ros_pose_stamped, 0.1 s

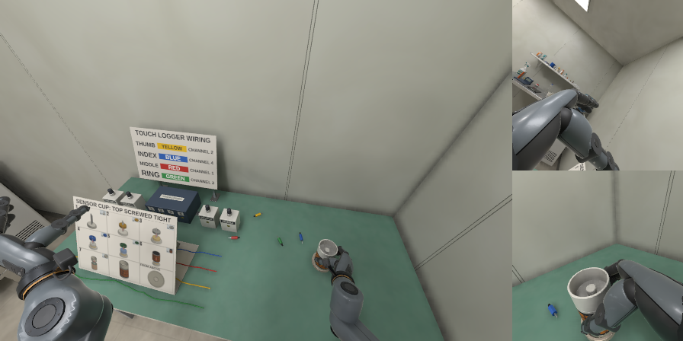R 426 -323 70, 66 21 -72, 32 -95 1, 59, tips 16 5 125, 27 81 124, 6 81 124, -14 43 56. L 429 386 469, 99 12 -3, 10 -92 -38, 96, tips 17 13 122, 29 -106 123, 6 -107 125, -18 -107 121. Base. Camera 135 -11 778, 75 -10 -65, -13 -99 0
right_pose: {position: {x: 0.4264, y: -0.3228, z: 0.0695}, orientation: {x: -0.915, y: -0.152, z: -0.371, w: 0.055}}
right_gripper: {position: 0.0591}
right_thumb: {thumb_x: 0.0160, thumb_y: 0.0054, thumb_z: 0.1251}
right_index: {index_x: 0.0266, index_y: 0.0808, index_z: 0.1245}
right_middle: {middle_x: 0.0056, middle_y: 0.0813, middle_z: 0.1239}
right_ring: {ring_x: -0.0136, ring_y: 0.0429, ring_z: 0.0564}
left_pose: {position: {x: 0.4292, y: 0.3864, z: 0.4691}, orientation: {x: -0.712, y: 0.098, z: -0.672, w: 0.177}}
left_gripper: {position: 0.0960}
left_thumb: {thumb_x: 0.0168, thumb_y: 0.0126, thumb_z: 0.1220}
left_index: {index_x: 0.0291, index_y: -0.1059, index_z: 0.1235}
left_middle: {middle_x: 0.0056, middle_y: -0.1069, middle_z: 0.1246}
left_ring: {ring_x: -0.0180, ring_y: -0.1070, ring_z: 0.1210}
base: {forward: 0.0000, left: 0.0000, turn_left: 0.000}

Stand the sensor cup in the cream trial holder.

right_pose: {position: {x: 0.4256, y: -0.3217, z: 0.0674}, orientation: {x: -0.915, y: -0.152, z: -0.371, w: 0.056}}
right_gripper: {position: 0.0446}
right_thumb: {thumb_x: 0.0176, thumb_y: 0.0295, thumb_z: 0.1242}
right_index: {index_x: 0.0258, index_y: 0.0675, index_z: 0.1226}
right_middle: {middle_x: 0.0056, middle_y: 0.0700, middle_z: 0.1211}
right_ring: {ring_x: -0.0135, ring_y: 0.0430, ring_z: 0.0564}
left_pose: {position: {x: 0.4288, y: 0.3865, z: 0.4691}, orientation: {x: -0.712, y: 0.098, z: -0.673, w: 0.176}}
base: {forward: 0.0001, left: -0.0001, turn_left: 0.000}
